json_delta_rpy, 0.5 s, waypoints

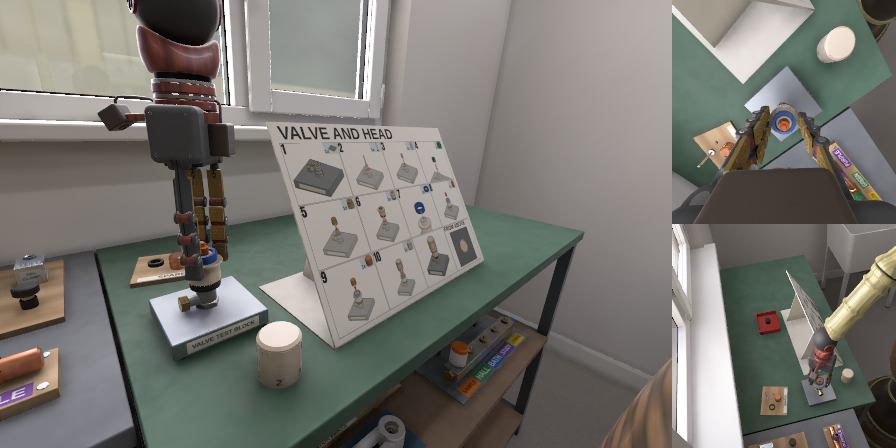R 553 -202 879, 0 0 -100, -49 87 0, 45. Base. Camera 241 48 1046, 42 -85 -31, -89 -45 4

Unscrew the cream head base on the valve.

{"arm": {"position": {"x": -0.6, "y": 0.4, "z": 0.1}, "rotation": {"roll": 0.1, "pitch": 0.0, "yaw": 59.6}, "grip": 0.27}}
